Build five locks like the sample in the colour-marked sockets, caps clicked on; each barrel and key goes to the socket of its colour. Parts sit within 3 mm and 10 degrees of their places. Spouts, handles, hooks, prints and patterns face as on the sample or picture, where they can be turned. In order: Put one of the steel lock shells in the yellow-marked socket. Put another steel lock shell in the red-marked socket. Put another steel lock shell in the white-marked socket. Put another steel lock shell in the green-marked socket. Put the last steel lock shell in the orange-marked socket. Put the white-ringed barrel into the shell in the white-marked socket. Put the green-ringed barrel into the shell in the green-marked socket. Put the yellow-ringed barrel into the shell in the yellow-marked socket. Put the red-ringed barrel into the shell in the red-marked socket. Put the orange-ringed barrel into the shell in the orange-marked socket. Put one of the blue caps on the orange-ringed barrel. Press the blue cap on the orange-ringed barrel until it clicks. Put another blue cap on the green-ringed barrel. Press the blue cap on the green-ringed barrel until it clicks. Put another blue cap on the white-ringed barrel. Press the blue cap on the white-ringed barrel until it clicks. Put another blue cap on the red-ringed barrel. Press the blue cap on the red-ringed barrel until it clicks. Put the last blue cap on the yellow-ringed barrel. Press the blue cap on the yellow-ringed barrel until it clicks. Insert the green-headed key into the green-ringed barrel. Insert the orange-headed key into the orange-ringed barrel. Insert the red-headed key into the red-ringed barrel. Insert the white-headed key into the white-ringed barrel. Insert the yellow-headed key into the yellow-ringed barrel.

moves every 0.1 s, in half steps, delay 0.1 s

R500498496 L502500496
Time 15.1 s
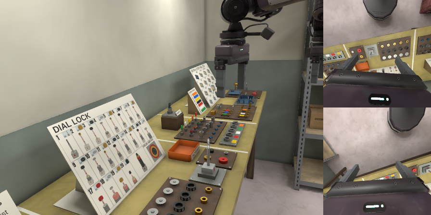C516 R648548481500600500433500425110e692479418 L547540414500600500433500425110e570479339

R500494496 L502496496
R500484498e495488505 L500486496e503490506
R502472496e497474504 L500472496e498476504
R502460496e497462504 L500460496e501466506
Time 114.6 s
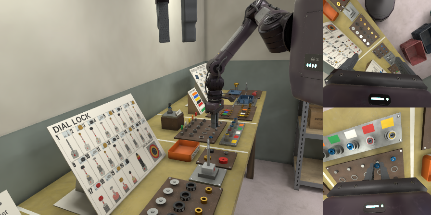C516 R559606526500600500448500414017e608477518 L506503361500600500531500405110e583442344

R542480479500468500500
R546492476500468500500
R549500476500468500500
R548506478500470500500
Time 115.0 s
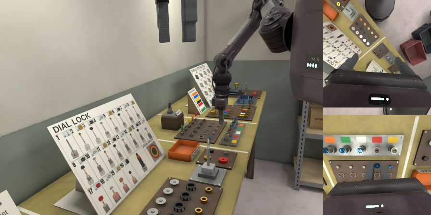C516 R569603522500600501471501404017e612471514 L506503361500600500531500405110e583442344

R532510482498478500500
R519512490500486500500
R509508495
R504502500500498500500
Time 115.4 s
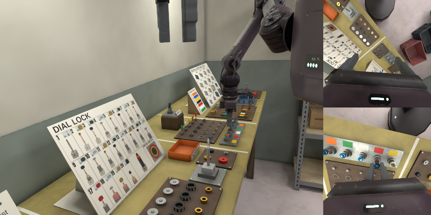C516 R575605519500600500486500401017e612470514 L506503361500600500531500405110e583442344

hold
R504498498
R504500498
R504510500
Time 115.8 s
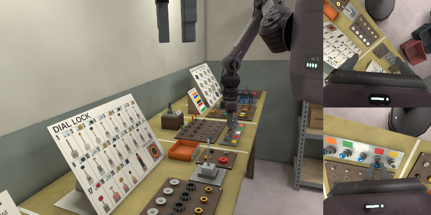C516 R575606519500600500486500401017e612470514 L506503361500600500531500405110e583442344

R502522500
R502522500
R502514500500500500510
R502506498
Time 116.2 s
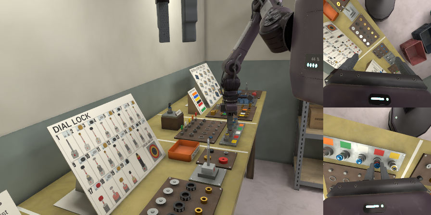C516 R575610519500600500486500401017e610473516 L506503361500600500531500405110e583442344

hold
hold
hold
hold
